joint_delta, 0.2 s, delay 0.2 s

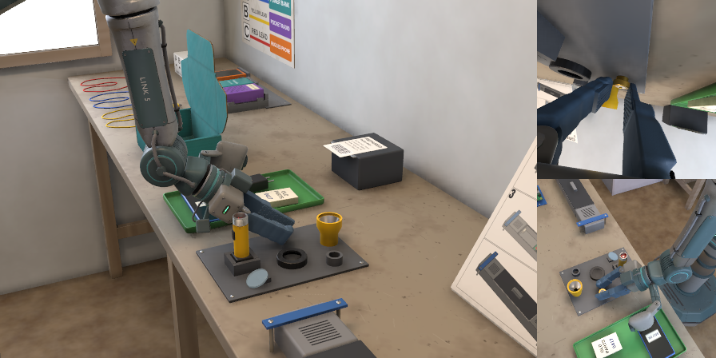R joints -13 61 112 36 -49 -3, 673 29 27, 77 -29 -57, 37 93 3, 23. Torso joints 247. Camera 209 -918 590, 38 83 -41, 90 -43 -2

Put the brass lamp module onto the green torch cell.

R500486508504505495496
